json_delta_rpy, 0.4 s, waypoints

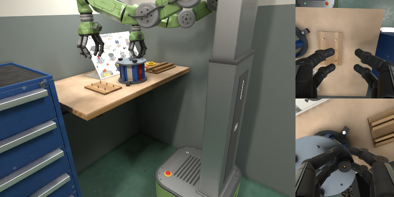R 476 -19 941, 0 0 -100, -38 -92 0, 17, tips 18 -16 147, 18 17 147, -18 19 145, -18 -21 146. L 441 345 1013, 0 -1 -100, 1 100 -1, 39, tips 18 27 146, 18 -28 146, -18 -28 147, -18 28 147. Base. Camera -370 907 1179, 59 -70 -40, -78 -63 -4

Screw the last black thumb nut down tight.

{"right": {"position": {"x": -11.5, "y": -11.2, "z": 1.5}, "rotation": {"roll": 0.0, "pitch": 0.0, "yaw": -56.4}, "thumb": {"thumb_x": 0.0, "thumb_y": 0.1, "thumb_z": 0.0}, "index": {"index_x": 0.0, "index_y": 0.5, "index_z": 0.3}, "middle": {"middle_x": 0.0, "middle_y": -18.8, "middle_z": -7.2}, "ring": {"ring_x": 0.0, "ring_y": 19.3, "ring_z": -7.3}}, "left": {"position": {"x": 0.1, "y": -0.3, "z": 0.0}, "thumb": {"thumb_x": 0.0, "thumb_y": 0.6, "thumb_z": 0.0}, "index": {"index_x": 0.0, "index_y": -0.7, "index_z": 0.0}, "middle": {"middle_x": 0.0, "middle_y": -0.5, "middle_z": 0.4}, "ring": {"ring_x": 0.0, "ring_y": 0.5, "ring_z": -0.3}}, "base": {"forward": 0.1, "left": 0.0, "turn_left": 0.0}}
